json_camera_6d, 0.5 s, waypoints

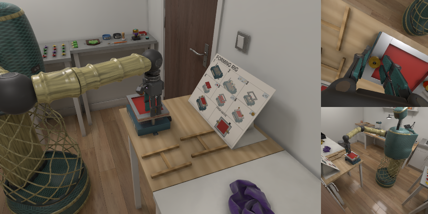R -34 9 1044, 0 84 55, -50 -47 73, 39. Base. Camera 706, 0 -83 -55
{"arm": {"position": [-0.034, 0.009, 1.044], "rotation": [-0.867, 0.275, -0.415, -0.497, -0.472, 0.728], "gripper": 0.039}, "base": [0.000, 0.000, 0.000]}

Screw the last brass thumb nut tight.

{"arm": {"position": [-0.034, 0.010, 1.043], "rotation": [-0.997, 0.047, -0.066, -0.081, -0.544, 0.835], "gripper": 0.017}, "base": [0.000, 0.000, 0.000]}
